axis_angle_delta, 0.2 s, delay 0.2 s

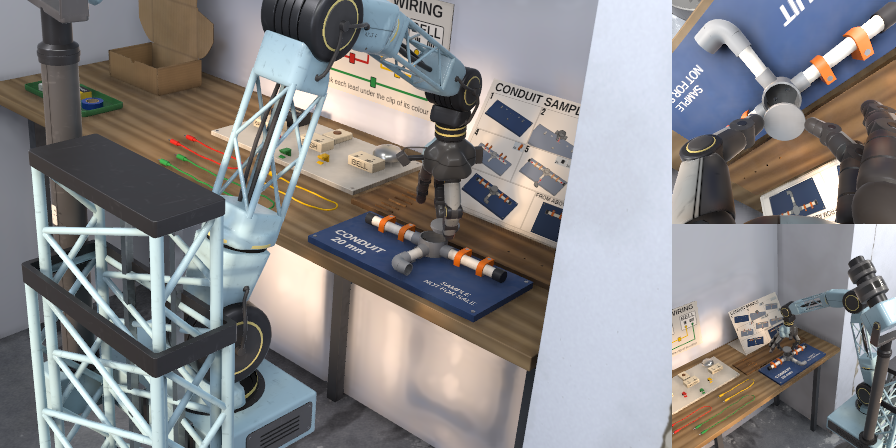R 666 32 85, 7 -1 -100, 63 77 4, 53, tips 0 -38 176, 30 103 173, 0 38 178, -30 103 172. Base. Camera -760 -1022 896, 66 62 -43, 71 -71 5

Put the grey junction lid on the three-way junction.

position: -1.7 1.2 -0.9; rotation: 0.08 0.63 -0.77 5.3; gripper: 3.8; thumb: 0.0 0.5 -0.1; index: 0.0 0.0 0.0; middle: 0.0 -0.5 -0.1; ring: 0.0 0.0 0.0
base: 0.0 0.0 0.0
